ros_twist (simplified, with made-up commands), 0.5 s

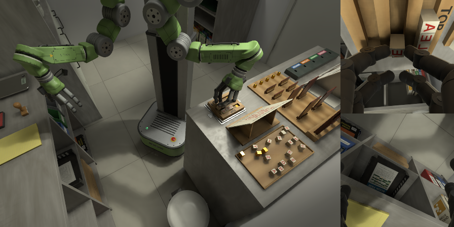R 503 -251 119, 0 0 -100, 0 100 0, 126, tips 18 -74 147, 18 74 147, -18 74 147, -18 -74 147. L 152 406 72, 43 -19 -88, 55 83 9, 14, tips 18 15 147, 18 -16 147, -18 -11 145, -18 11 145. Base. Camera 750 458 736, -52 -30 -80, -45 89 -4

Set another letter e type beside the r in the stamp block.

right_twist: {linear: {x: 0.000, y: 0.000, z: 0.000}, angular: {x: 0.00, y: 0.00, z: 0.00}}
right_gripper: {position: 0.126}
right_thumb: {thumb_x: 0.000, thumb_y: 0.000, thumb_z: 0.000}
right_index: {index_x: 0.000, index_y: 0.000, index_z: 0.000}
right_middle: {middle_x: 0.000, middle_y: 0.000, middle_z: 0.000}
right_ring: {ring_x: 0.000, ring_y: 0.000, ring_z: 0.000}
left_twist: {linear: {x: 0.011, y: 0.002, z: -0.021}, angular: {x: -0.16, y: 0.11, z: 0.00}}
left_gripper: {position: 0.000}
left_thumb: {thumb_x: 0.000, thumb_y: 0.000, thumb_z: 0.000}
left_index: {index_x: 0.000, index_y: 0.000, index_z: 0.000}
left_middle: {middle_x: 0.000, middle_y: 0.002, middle_z: 0.000}
left_ring: {ring_x: 0.000, ring_y: -0.002, ring_z: -0.001}
cmd_vel: {linear: {x: 0.000, y: 0.000}, angular: {z: 0.000}}
